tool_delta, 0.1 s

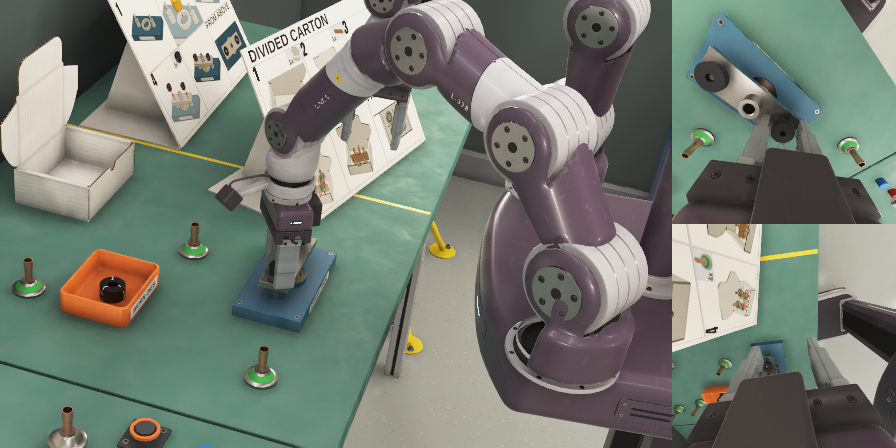R 145 759 1493, 1 100 0, 98 -1 -20, 64. L 28 883 1295, 0 100 -1, 28 -1 -96, 39. Base. Camera 948, 6 52 85, 99 -12 0

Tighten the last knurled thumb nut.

R500500500 L500499500500500444500
